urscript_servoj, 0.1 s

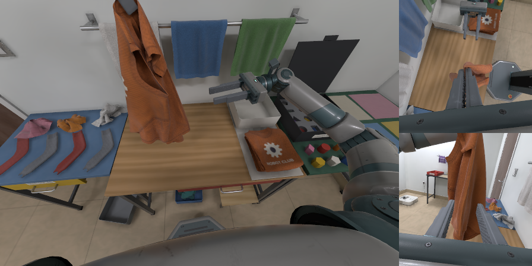R joints 44 54 -39 108 141 -58 -67, 535 -137 366, -7 99 -9, 100 7 1, 48. L joints 109 28 -55 94 115 -105 -171, 525 65 621, 8 -41 -91, -96 -29 5, 3. Torso joints 748. Base. Camera 130 -14 686, 60 -10 -79, -17 -99 0
servoj([0.7658, 0.9405, -0.6861, 1.8788, 2.4649, -1.0209, -1.1749]) # right
rq_move(159) # right
servoj([1.9028, 0.4801, -0.9548, 1.6431, 2.0029, -1.8374, -2.9931]) # left
rq_move(249) # left
set_torso([0.748])
set_base([0.000, 0.000, 0.0000])

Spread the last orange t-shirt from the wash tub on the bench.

servoj([0.6615, 1.0097, -0.6525, 2.0358, 2.4430, -0.8537, -1.1599]) # right
rq_move(165) # right
servoj([1.9034, 0.4797, -0.9549, 1.6427, 2.0026, -1.8380, -2.9941]) # left
rq_move(250) # left
set_base([0.000, 0.000, 0.0003])
